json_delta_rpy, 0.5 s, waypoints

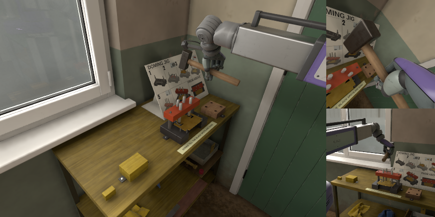R 618 -355 1047, -10 3 -99, -11 -99 -2, 0, tips 17 46 120, 26 53 121, 5 40 118, -8 29 62, -18 31 57. Base. Camera 576 406 1367, 25 -80 -55, -95 -31 3

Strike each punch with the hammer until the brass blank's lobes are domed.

{"arm": {"position": {"x": -22.3, "y": 10.7, "z": 24.6}, "rotation": {"roll": -1.2, "pitch": -3.5, "yaw": 0.0}, "thumb": {"thumb_x": 4.2, "thumb_y": 24.7, "thumb_z": -13.7}, "index": {"index_x": -6.4, "index_y": -16.1, "index_z": -7.2}, "middle": {"middle_x": -0.5, "middle_y": -4.1, "middle_z": -2.3}, "ring": {"ring_x": -0.4, "ring_y": 0.0, "ring_z": 1.4}, "little": {"little_x": 1.1, "little_y": 0.2, "little_z": 0.4}}, "base": {"forward": 0.1, "left": 0.0, "turn_left": 0.0}}
